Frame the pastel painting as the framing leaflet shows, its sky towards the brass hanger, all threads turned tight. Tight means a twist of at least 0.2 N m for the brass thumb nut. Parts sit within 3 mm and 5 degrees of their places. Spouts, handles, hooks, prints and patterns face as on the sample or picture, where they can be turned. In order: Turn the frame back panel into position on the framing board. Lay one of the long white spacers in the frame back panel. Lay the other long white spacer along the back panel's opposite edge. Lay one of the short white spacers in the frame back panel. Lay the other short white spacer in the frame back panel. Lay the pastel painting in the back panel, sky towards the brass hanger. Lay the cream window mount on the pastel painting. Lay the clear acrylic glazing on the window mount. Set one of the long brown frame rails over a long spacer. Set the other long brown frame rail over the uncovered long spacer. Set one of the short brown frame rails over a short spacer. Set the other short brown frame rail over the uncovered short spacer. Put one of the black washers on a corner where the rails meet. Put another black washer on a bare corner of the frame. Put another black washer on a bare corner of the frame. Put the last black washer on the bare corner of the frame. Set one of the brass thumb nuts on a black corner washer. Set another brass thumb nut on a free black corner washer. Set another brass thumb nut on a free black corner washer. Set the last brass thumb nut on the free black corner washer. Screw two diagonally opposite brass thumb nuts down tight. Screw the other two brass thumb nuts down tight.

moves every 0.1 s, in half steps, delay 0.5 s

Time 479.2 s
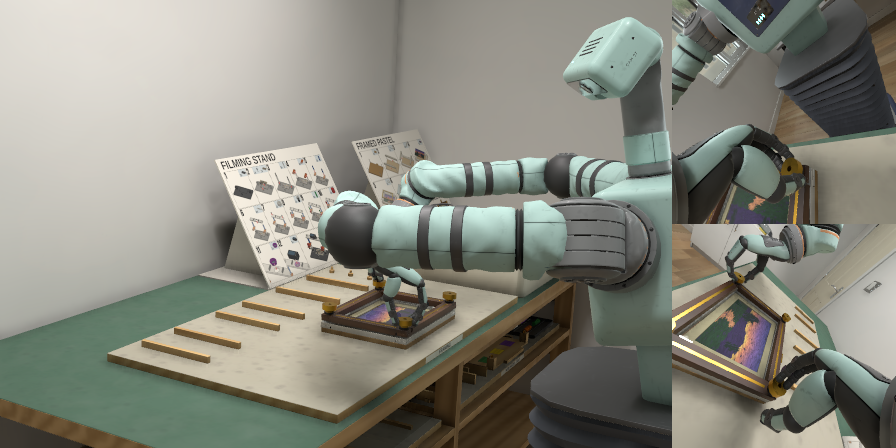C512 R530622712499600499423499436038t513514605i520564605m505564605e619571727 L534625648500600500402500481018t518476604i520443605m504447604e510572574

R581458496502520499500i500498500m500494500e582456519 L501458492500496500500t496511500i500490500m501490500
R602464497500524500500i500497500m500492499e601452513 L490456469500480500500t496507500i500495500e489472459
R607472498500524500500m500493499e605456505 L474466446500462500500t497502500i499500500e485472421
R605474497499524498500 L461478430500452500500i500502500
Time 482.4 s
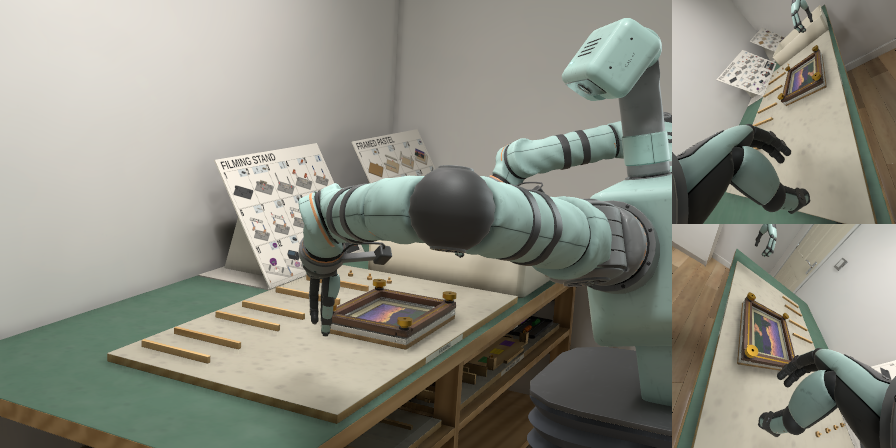C512 R571608712500600500406500466044t513511605i520568605m505568605e664549726 L499608587500600500517500402044t513489604i520433605m506433606e533548501

hold
hold
hold
hold
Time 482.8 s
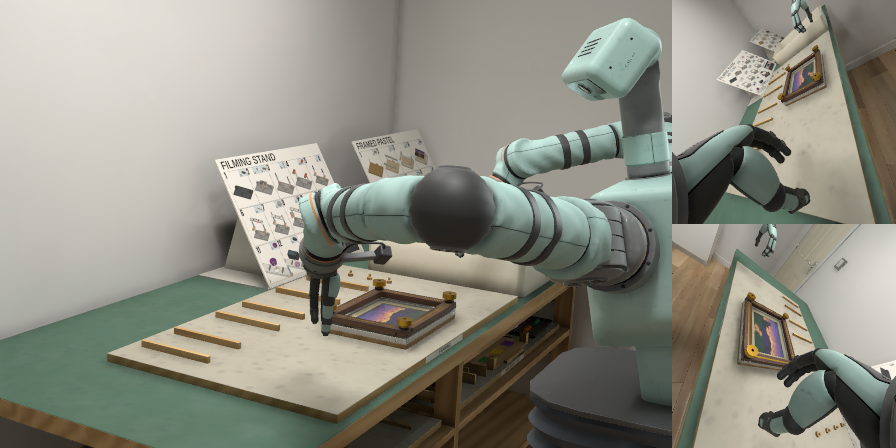C512 R571608712500600500406500466044t513511605i520568605m505568605e664549726 L499608587500600500517500402044t513489604i520433605m506433606e533548501

done
